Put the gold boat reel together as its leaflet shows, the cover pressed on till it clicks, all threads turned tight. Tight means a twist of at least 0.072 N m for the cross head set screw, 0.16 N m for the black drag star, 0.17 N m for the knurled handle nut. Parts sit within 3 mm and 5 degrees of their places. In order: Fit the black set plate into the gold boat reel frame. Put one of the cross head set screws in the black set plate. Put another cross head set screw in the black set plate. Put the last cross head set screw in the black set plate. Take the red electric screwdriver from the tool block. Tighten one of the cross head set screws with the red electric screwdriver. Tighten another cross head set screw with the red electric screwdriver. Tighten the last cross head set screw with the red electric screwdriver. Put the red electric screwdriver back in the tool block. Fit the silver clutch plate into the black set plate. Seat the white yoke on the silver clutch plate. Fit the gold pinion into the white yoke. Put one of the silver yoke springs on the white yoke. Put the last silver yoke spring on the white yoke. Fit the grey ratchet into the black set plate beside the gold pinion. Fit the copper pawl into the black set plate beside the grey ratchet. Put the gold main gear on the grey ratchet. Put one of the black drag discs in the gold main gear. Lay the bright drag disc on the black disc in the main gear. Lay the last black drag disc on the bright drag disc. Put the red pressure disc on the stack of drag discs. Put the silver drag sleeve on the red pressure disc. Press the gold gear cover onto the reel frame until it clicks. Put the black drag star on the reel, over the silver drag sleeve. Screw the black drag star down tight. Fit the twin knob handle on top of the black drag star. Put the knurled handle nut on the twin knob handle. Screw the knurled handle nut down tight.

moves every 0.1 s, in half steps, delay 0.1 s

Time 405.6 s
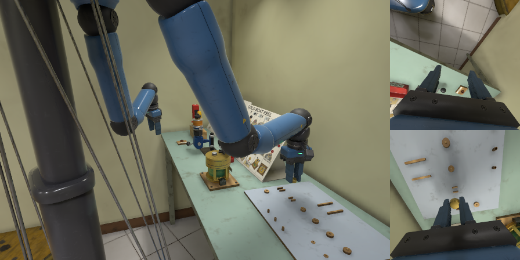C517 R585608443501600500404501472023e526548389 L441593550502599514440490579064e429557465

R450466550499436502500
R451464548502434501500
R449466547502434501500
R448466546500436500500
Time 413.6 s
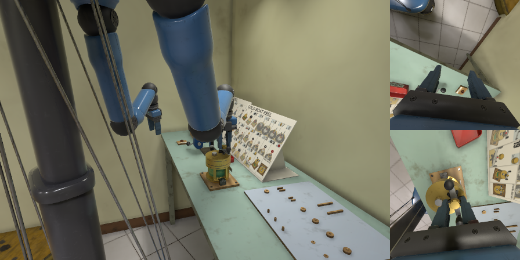C517 R528592484500600500594500534029e506544408 L441593550502599514440490579064e429557465

R500500500500394500500
R500498500500394500500
R500498500500394500500
R500500500500394500500
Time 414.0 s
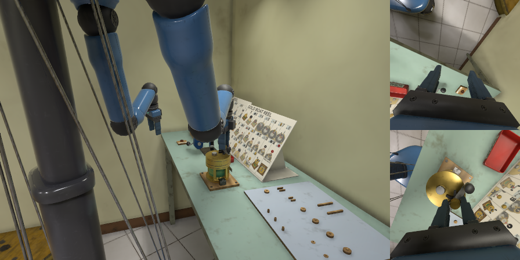C517 R528592485500600500530500596029e506544408 L441593550502599514440490579064e429557465

R500500500500394500500
R501500498500392500500
R501500498500394500500
R500500500500394500500
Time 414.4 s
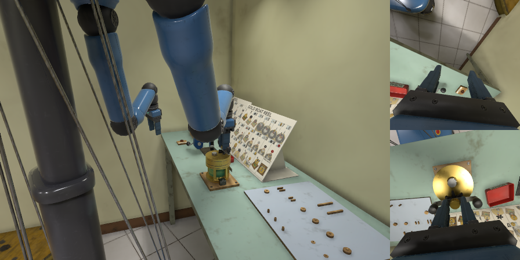C517 R528592484500600500459500591029e506544408 L441593550502599514440490579064e429557465

R500500500500394500500
R498498499500394500500
R498498499500394500500
R500500500498394499500
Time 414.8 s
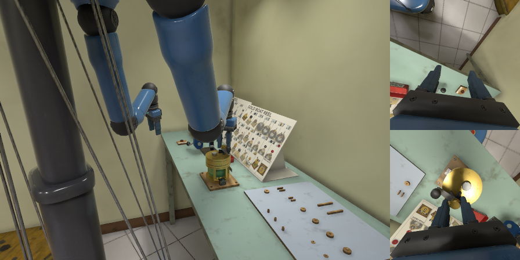C517 R528592484500600500403500522029e506545408 L441593550502599514440490579064e429557465

R500500500498392499500
R500500500500394500500
R500500500500394500500
R500500500500394500500
